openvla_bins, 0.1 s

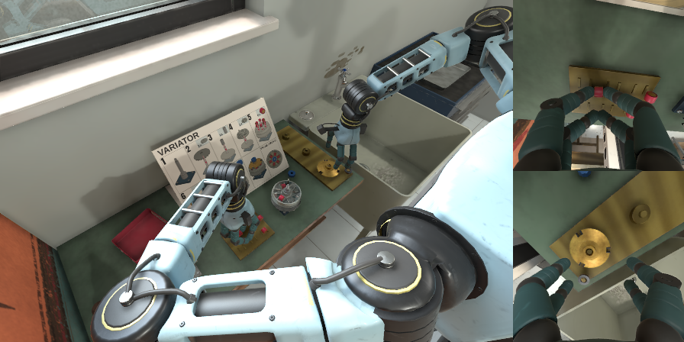R 264 -54 836, -1 62 78, -9 -78 62, 76, tips 18 -46 131, 19 46 131, -19 46 131, -19 -46 131. L -37 174 704, 14 73 67, 69 -56 47, 10, tips 18 13 131, 19 -13 131, -19 -6 128, -19 5 128. Base. Camera 684, 1 -63 -78

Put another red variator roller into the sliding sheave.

128 128 128 128 128 128 174 128 128 128 128 128 128 128 128 128 128 128 128 128 125 125 128 128 128 0 128 129 129 128 128 128 128 127 129 128 128 128 128 128 128
